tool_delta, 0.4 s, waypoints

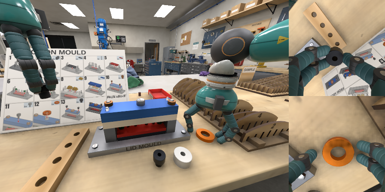R 188 214 236, 0 100 1, 90 1 -43, 61, tips 0 -40 145, 12 38 146, -12 39 146. L -218 49 197, -1 100 0, -83 -1 56, 16, tips 0 16 144, 12 -18 146, -12 -17 146. Base. Head 7 22. Camera 1080, 0 37 93, 100 0 0

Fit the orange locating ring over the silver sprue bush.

R500501504500500500495t500504500i500496501m500496501 L499500501500500500485t500481492i500517493m500519492 B500500500 E500500
